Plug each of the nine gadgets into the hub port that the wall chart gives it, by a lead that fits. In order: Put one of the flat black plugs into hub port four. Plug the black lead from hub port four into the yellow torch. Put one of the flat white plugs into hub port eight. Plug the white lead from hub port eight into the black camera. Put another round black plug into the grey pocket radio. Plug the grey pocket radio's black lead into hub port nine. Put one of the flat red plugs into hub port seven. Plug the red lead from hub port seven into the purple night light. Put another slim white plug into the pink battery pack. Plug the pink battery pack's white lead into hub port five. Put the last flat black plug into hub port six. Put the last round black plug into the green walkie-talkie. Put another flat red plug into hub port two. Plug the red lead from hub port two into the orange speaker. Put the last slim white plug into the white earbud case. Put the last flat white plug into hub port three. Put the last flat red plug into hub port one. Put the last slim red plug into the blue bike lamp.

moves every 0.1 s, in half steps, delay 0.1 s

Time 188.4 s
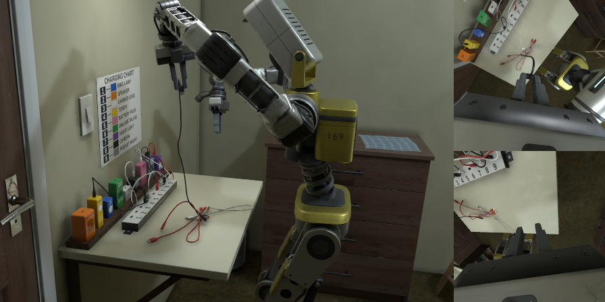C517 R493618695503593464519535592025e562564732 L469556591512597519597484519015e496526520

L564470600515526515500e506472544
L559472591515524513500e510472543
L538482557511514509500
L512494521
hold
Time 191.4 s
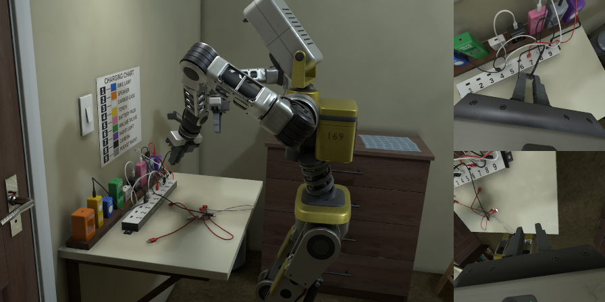C517 R493618695503593464519535592025e562564732 L455631634459585532570507571015e483535560

L437576512515436513500e465618533
L439558512513438511500e479606534
L447546509511446511500
L462542506507462507500
L478538502505478506500
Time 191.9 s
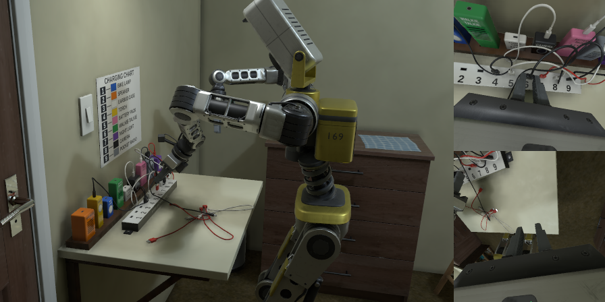C517 R493618695503593464519535592025e562564732 L441649637439578515526502597015e474564568

L490528499
L496518498
hold
hold
hold
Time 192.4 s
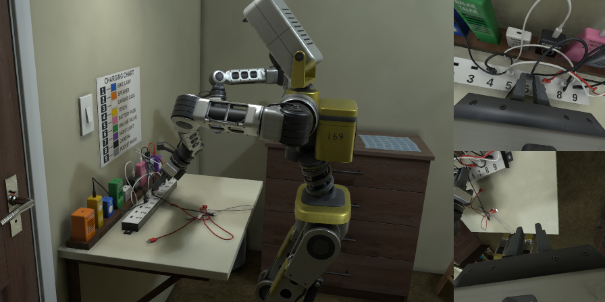C517 R493618695503593464519535592025e562564732 L439655637437577512520501598015e475570571

hold
hold
hold
hold
hold
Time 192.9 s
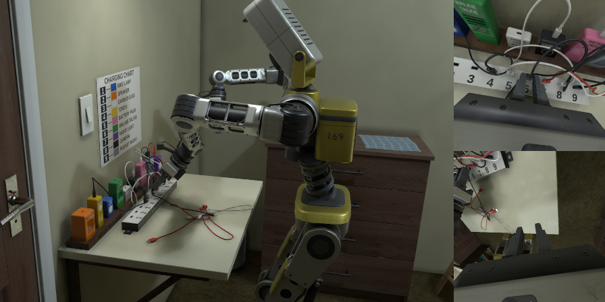C517 R493618695503593464519535592025e562564732 L439654637437577512520501598015e475570571

hold
L500492500
L500478500
L504458500498506498500
L508442499498514496500e500448482
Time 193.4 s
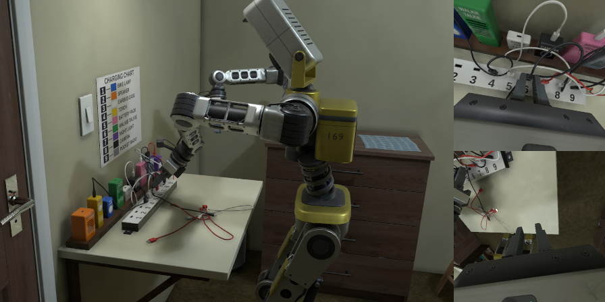C517 R493618695503593464519535592025e562564732 L439651637437577512520501598015e475569571

L510426499496524496500e501436468
R500500500 L514414495493530495500e504430455
L513404491491534495500e507428445
L509394487491536495500e512428437
L502382482491538493500e517430430
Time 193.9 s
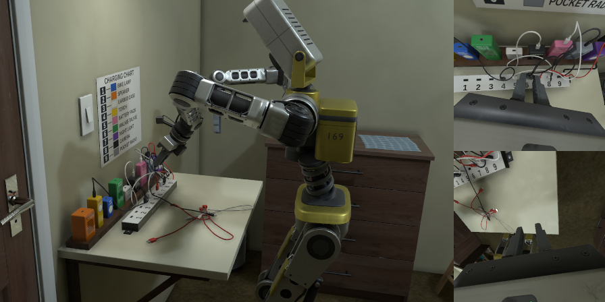C517 R493618695503593464519535592025e562564732 L442629635445580523544505589015e475553561

L500374478493538493500e523438427
L498370476493536495500
L498370476493536495500
L496368476491538493500
L496370476491538493500e515480466
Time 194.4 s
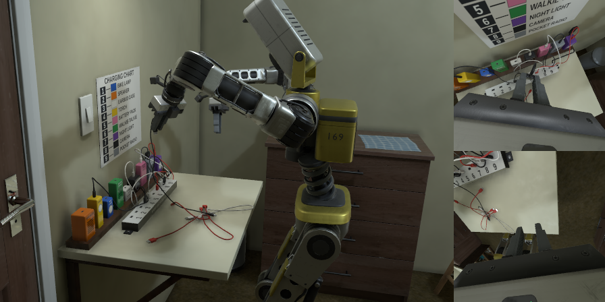C517 R493618695503593464519535592025e562564732 L442595629459585534572507569015e481538542

L504378480491538495500e514480481
L521388486491536495500e513480493
L548410495491536495500e514480501
L573430505493538495500e515478505
L590444512493538495500e515478507
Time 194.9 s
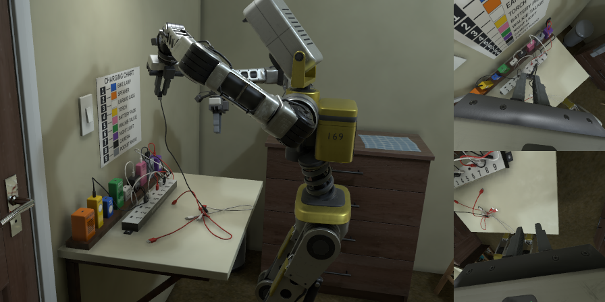C517 R493618695503593464519535592025e562564732 L449566626477589539591507540015e485533537

L600448513491536493500e513478513
L604452516491536493500e514478519
L602454516491538493500e514478523
L598454515493536495500e513478527
L592456513493534495500e515478527
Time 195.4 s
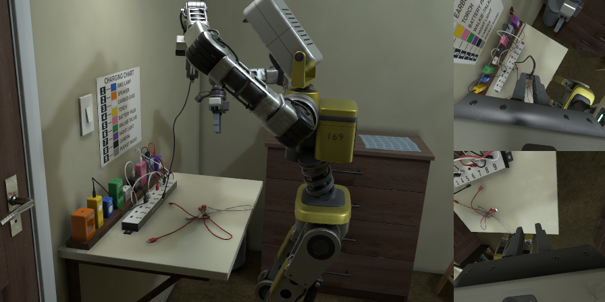C517 R493618695503593464519535592025e562564732 L476553629495593537600503506015e489527541

L571466511495526494500
L547480508496516496500
L522490504498508498500
hold
hold
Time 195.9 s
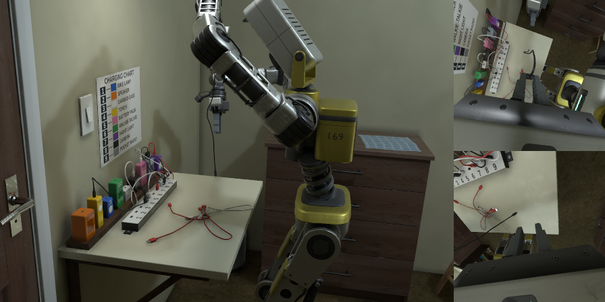C517 R493618695503593464519535592025e562564732 L489546631504594534599500489015e491523546

hold
hold
hold
hold
hold
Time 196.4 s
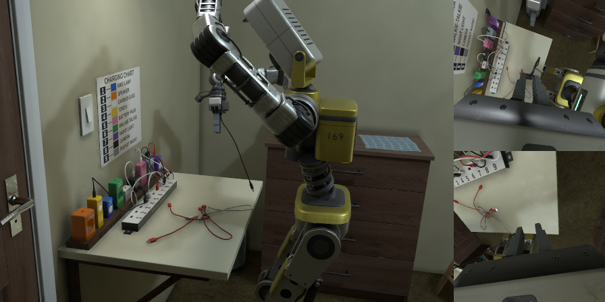C517 R493618695503593464519535592025e562564732 L489546631504594534599500489015e491523546

hold
hold
hold
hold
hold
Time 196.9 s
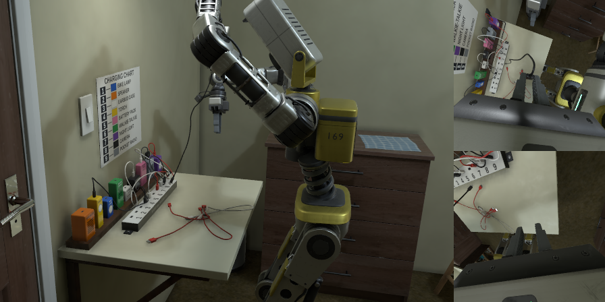C517 R493618695503593464519535592025e562564732 L489546631504594534599500489015e491523546

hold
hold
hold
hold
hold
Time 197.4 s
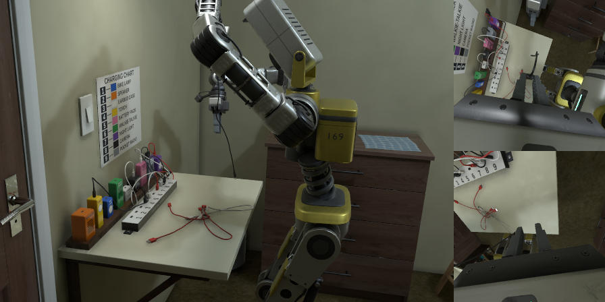C517 R493618695503593464519535592025e562564732 L489546631504594534599500489015e491523546

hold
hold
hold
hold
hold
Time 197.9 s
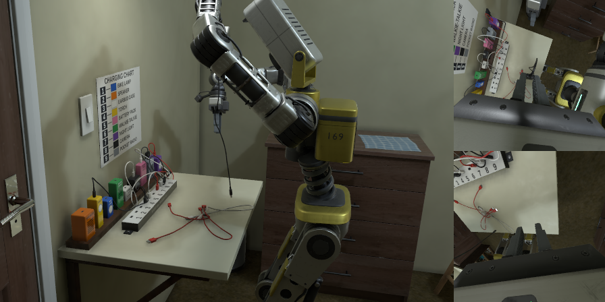C517 R493618695503593464519535592025e562564732 L489546631504594534599500489015e491523546

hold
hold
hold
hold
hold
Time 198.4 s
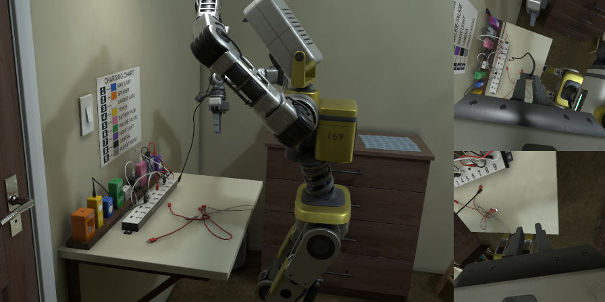C517 R493618695503593464519535592025e562564732 L489546631504594534599500489015e491523546

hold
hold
L496514498
L490534499
L478566498
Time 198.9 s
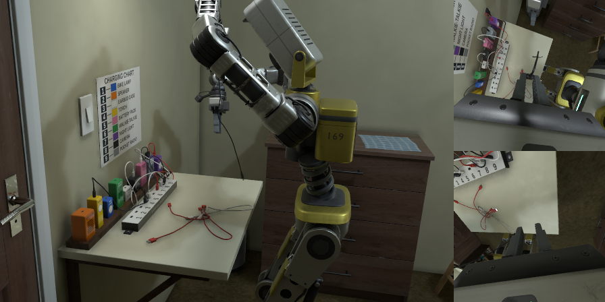C517 R493618695503593464519535592025e562564732 L489548631504594534599500489015e491523546

L468594497e472538479
L464614497e470544477
L462620498500498500500e470548481
L460620500500490500500e471548487
L456618500500480500500e475542492
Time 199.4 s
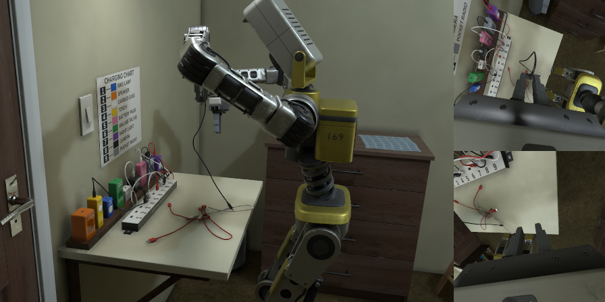C517 R493618695503593464519535592025e562564732 L480575631503594534600500491015e483534541

L450614503498464498500e482532502
L446610505498450498500e487524513
L445606509498442498500e488520525
L443604509496440498500e487520535
L441606510496440498500e488522543
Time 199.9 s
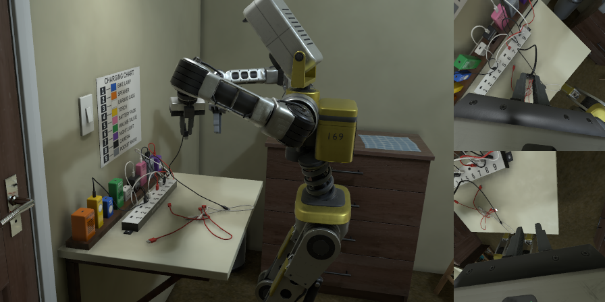C517 R493618695503593464519535592025e562564732 L466605632492595531595498530015e478542543

L441606510498438500500
L441606510498438500500
L443602509496438498500
L443594509496438498500
L441580512498438500500e498546566
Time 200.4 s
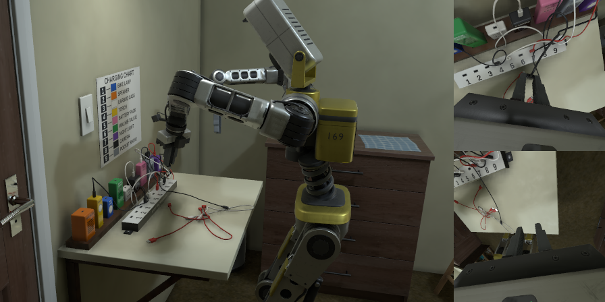C517 R493618695503593464519535592025e562564732 L451634635479596519564499577015e475552557

L443562511498440500500e504540566
L447542511498446498500
L461526508498458498500
L474514504498472500500
L486506503
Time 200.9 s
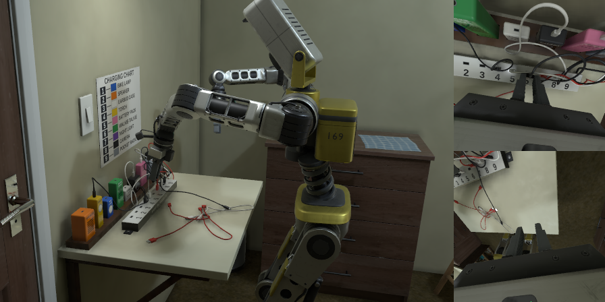C517 R493618695503593464519535592025e562564732 L438647637475597506523500597015e476563572

L496502502500496500500
hold
hold
hold
hold
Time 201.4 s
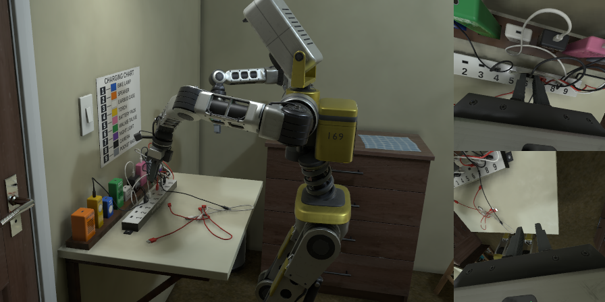C517 R493618695503593464519535592025e562564732 L437647637474596505519500598015e476565574

hold
hold
hold
L500504498501500508500
L502508498504500516500e498494496
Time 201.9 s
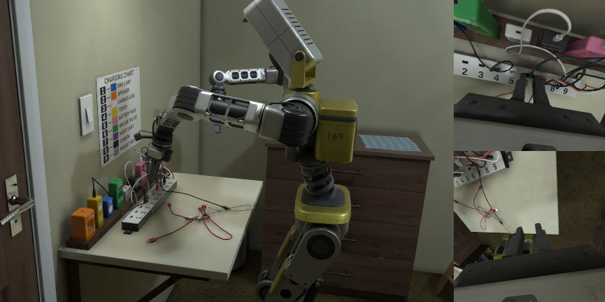C517 R493618695503593464519535592025e562564732 L437647637474596505519500598015e476565574

L504516498504500526500e497498490
L506520497507500535500e495508484
L508524499508500541500e495520486
L508522499510500539500e493534489
L504516500507500531500e495532490
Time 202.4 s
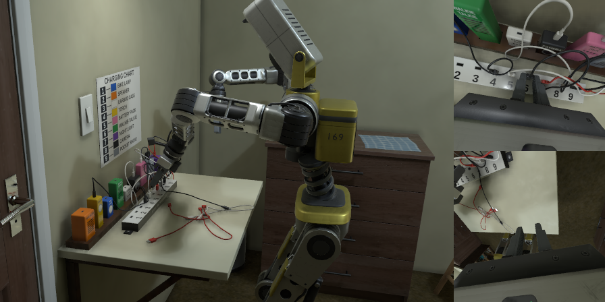C517 R493618695503593464519535592025e562564732 L438652637447584510519500598015e475566571

L502510500506500520500e498524498
Re500496500 L502506502503500510500e502514498
hold
hold
hold
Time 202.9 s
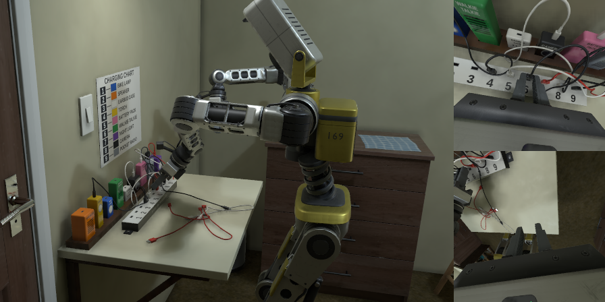C517 R493618695503593464519535592025e562563732 L439654637437576513519499598015e474571570

hold
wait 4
L500504500
L502506500500500502500
L502510500
L500512500
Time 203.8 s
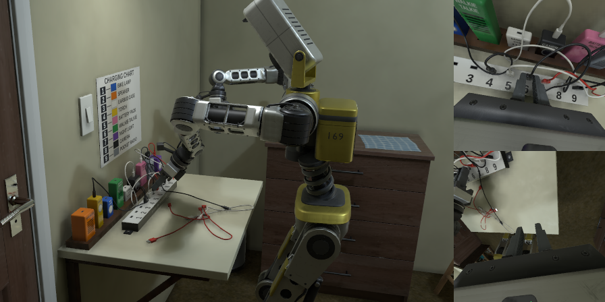C517 R493618695503593464519535592025e562563732 L439655637436576513519499598015e474572570

L500516500
L502520500
L502524498
L504530498
L506530497
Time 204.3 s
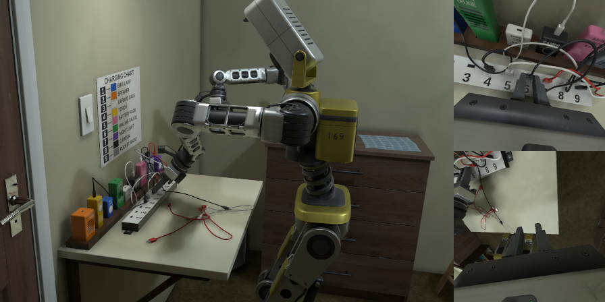C517 R493618695503593464519535592025e562563732 L439657637435575513519499598015e475574571

L506524497e499520494
L506524497
L506522497
L504510500e499508490
Re498500500 L500500500e495504486
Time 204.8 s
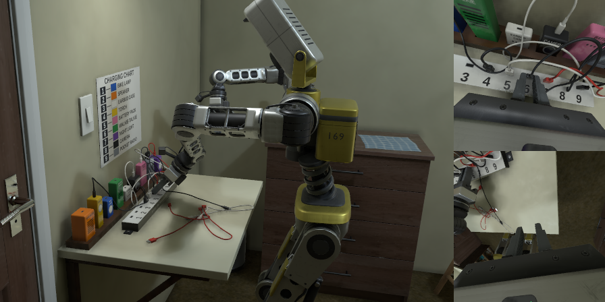C517 R493618695503593464519535592025e562563732 L439658637434574513519499598015e474577570

L500496500
hold
hold
hold
hold
L502496500500500500510
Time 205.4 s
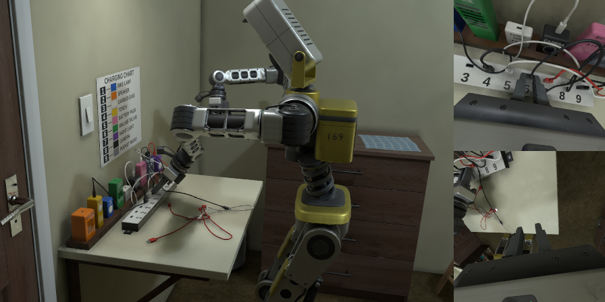C517 R493618695503593464519535592025e562563732 L439658637437576513519499598015e474577569

hold
hold
hold
hold
L504494498
L512486497
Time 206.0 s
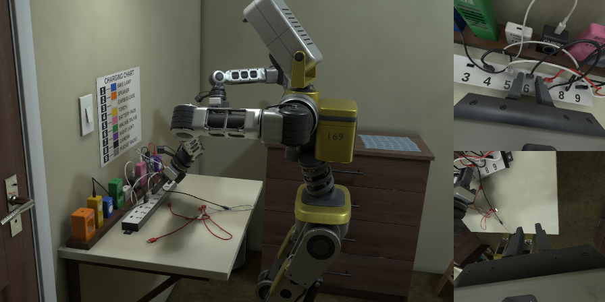C517 R493618695503593464519535592025e562563732 L439657637437576513519499598025e474577569

L526472494
L541462492
L555452489e499462490
Re498500500 L565452486500500496500e501458492
L569460485496500484500
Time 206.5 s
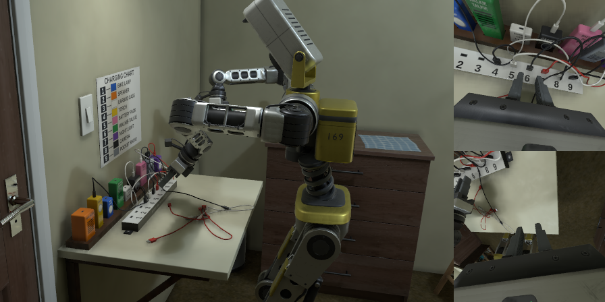C517 R493618695503593464519535592025e562564732 L448649635437576513520499598025e473571566

L567470486495498470500
L565488484491498453500
L561496484491498443500
L559500486490498437500
L561504486490498435500
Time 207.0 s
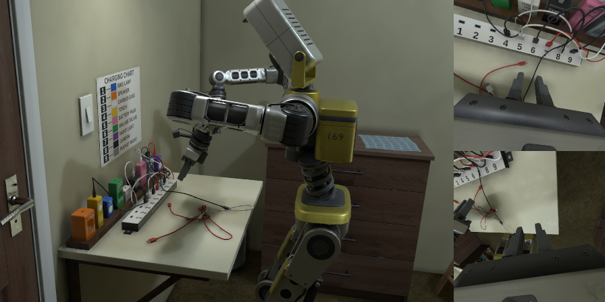C517 R493618695503593464519535592025e562563732 L465643631463593508518498598025e473565560

L559508486488498437500e497526488
L557512487488498437500
L555518487490498437500
L555522487490498437500
L553526485490498439500
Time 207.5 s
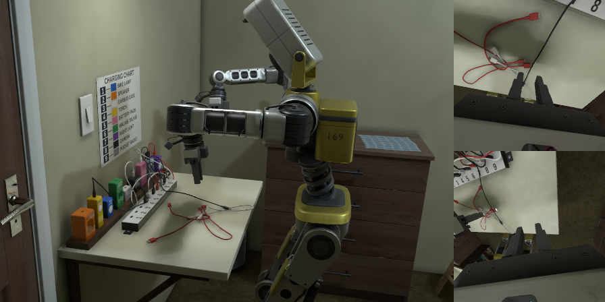C517 R493618695503593464519535592025e562563732 L481645627520598499515498599025e472575558

L553526487490498441500
L551530487491498445500
L547534489491498451500
L537540492493498465500
L527546493496500480500e514536517
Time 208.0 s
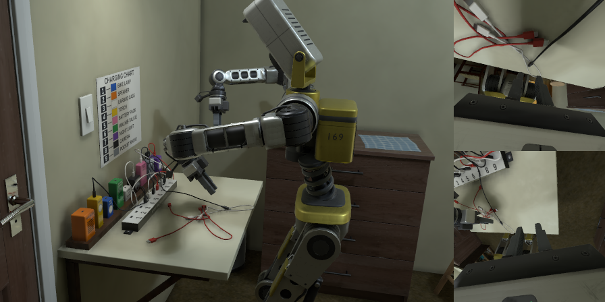C517 R493618695503593464519535592025e562563732 L494653624567574492513499599025e475593561

L518540496497500492500
L510528497500500498500
L504514500
hold
hold
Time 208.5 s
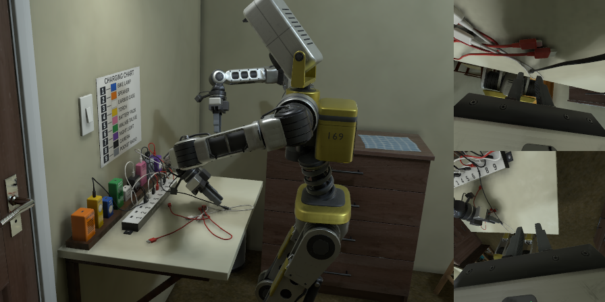C517 R493618695503593464519535592025e562563732 L499661623574567491513500599025e477599563

hold
hold
L500500502501504506500
L502500502501510512497
L508500503504516518500
L513502505504520522500
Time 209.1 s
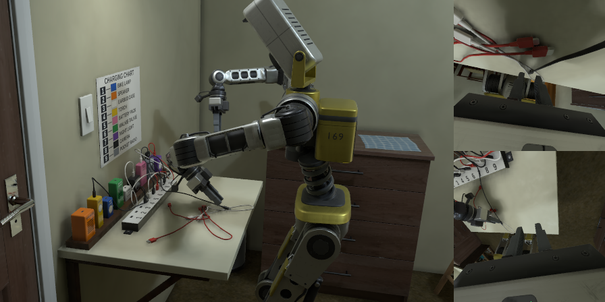C517 R493618695503593464519535592025e562563732 L499661623569571488517500598022e477598564

L516506502504518520500
L518512500504512516497
L516516496503506508500
L512518497
L506516497
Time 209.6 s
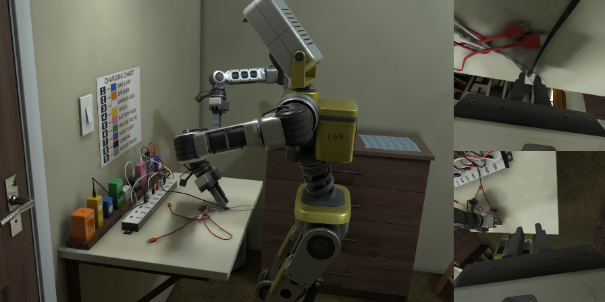C517 R493618695503593464519535592025e562563732 L503664623557580483529500596019e476595565

L504510500
L502504500
hold
L500500500500500500481
hold
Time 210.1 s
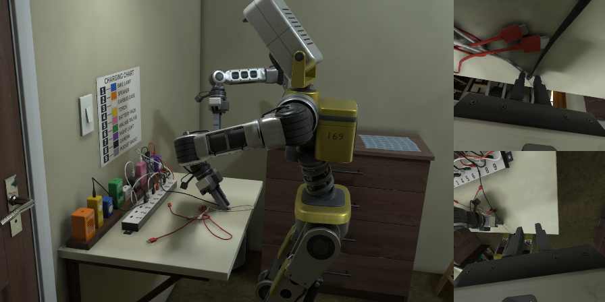C517 R493618695503593464519535592025e562563732 L504666623557580483529500596018e477597565

hold
hold
hold
hold
hold
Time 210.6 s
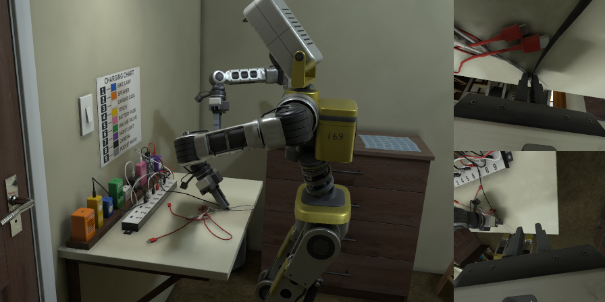C517 R493618695503593464519535592025e562563732 L504666623557580483529500596008e477597565

hold
L500492500
L500484500
L498470500
L498462500
L500468500
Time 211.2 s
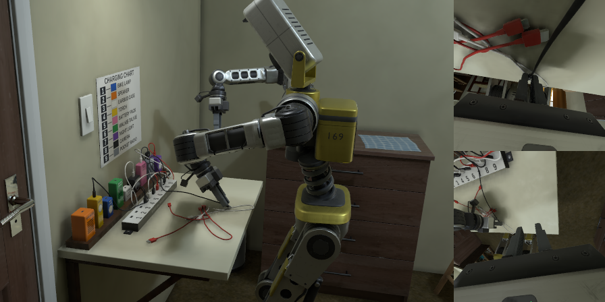C517 R493618695503593464519535592025e562563732 L504662623557580483529500596008e476595565

L500478500
L502488500
hold
L500500500
hold
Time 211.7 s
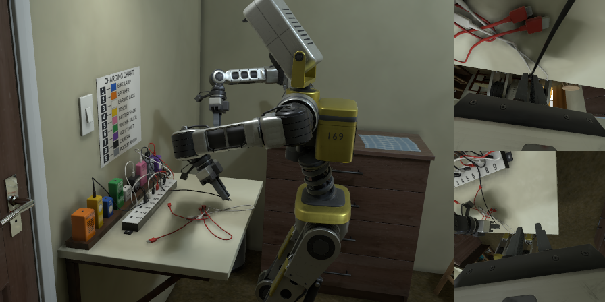C517 R493618695503593464519535592025e562563732 L504657623557580483529500596008e475592564

hold
hold
L500492500e498490500
L498480500e496484498
L484468498500500504500e493476493
L467460495501500508500e491468487
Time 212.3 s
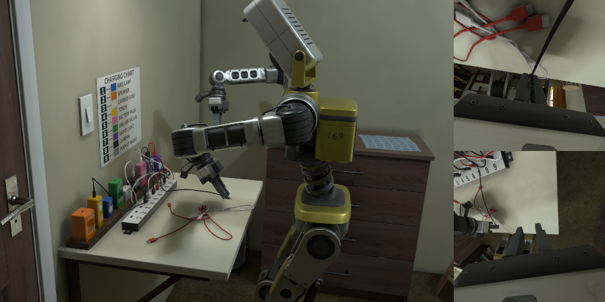C517 R493618695503593464519535592025e562563732 L504655623557580483529500596008e475591564

L443458491503498514500e488458483
L421462489506498520500
L408464487506498524500
L404466487506498524500
L402468487506498524500
